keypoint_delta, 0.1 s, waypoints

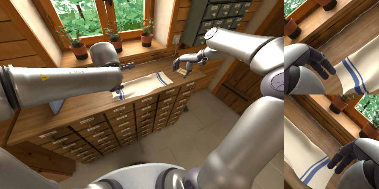R 237 378 536, -9 99 10, -63 -14 76, 65, tips 16 11 137, 26 92 138, 5 92 138, -15 92 134. L -144 368 400, 0 100 0, 42 0 -91, 64, tips 16 -11 137, 26 -92 138, 6 -92 138, -15 -92 134. Camera 1443, 0 74 68, 100 0 0

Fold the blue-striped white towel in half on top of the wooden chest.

done
